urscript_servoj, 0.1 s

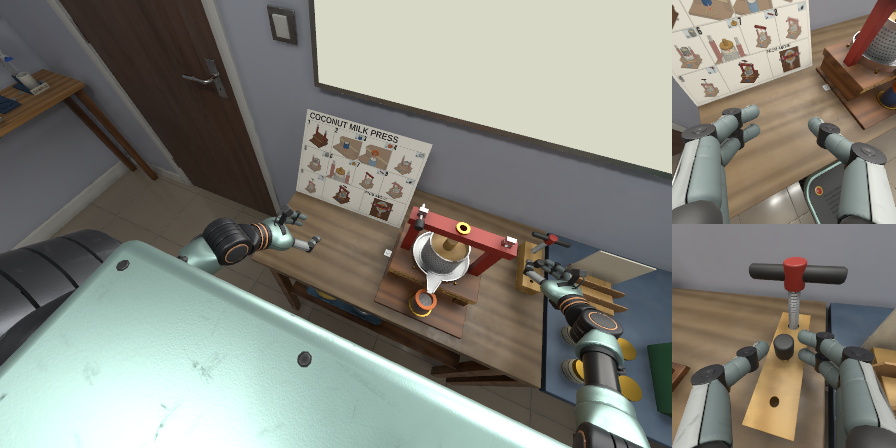R joints 14 24 51 97 -28 6, 639 -408 70, 85 22 -47, 25 -97 0, 32, tips 0 -26 145, 12 23 146, -12 24 146. L joints -35 37 133 30 -42 86, 402 239 202, 68 -32 -66, -45 -89 -4, 54, tips 0 36 146, 12 -35 147, -12 -35 147. Torso joints 831. Base. Camera 116 28 798, 48 21 -85, 41 -91 0
servoj([0.2432, 0.4217, 0.8873, 1.6863, -0.4973, 0.0978]) # right
rq_move(190) # right
set_thumb([0.000, -0.026, 0.145]) # right
set_index([0.012, 0.023, 0.146]) # right
set_middle([-0.012, 0.024, 0.146]) # right
servoj([-0.6181, 0.6432, 2.3278, 0.5218, -0.7414, 1.5015]) # left
rq_move(147) # left
set_thumb([0.000, 0.036, 0.146]) # left
set_index([0.012, -0.035, 0.147]) # left
set_middle([-0.012, -0.035, 0.147]) # left
set_torso([0.831])
set_base([0.000, 0.000, 0.0000])

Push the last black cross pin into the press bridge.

servoj([0.2454, 0.4211, 0.8852, 1.6824, -0.4970, 0.0997]) # right
rq_move(205) # right
set_thumb([0.000, -0.022, 0.145]) # right
set_index([0.012, 0.019, 0.146]) # right
set_middle([-0.012, 0.020, 0.146]) # right
servoj([-0.6171, 0.6430, 2.3269, 0.5231, -0.7421, 1.5004]) # left
rq_move(146) # left
set_base([0.000, 0.000, 0.0001])
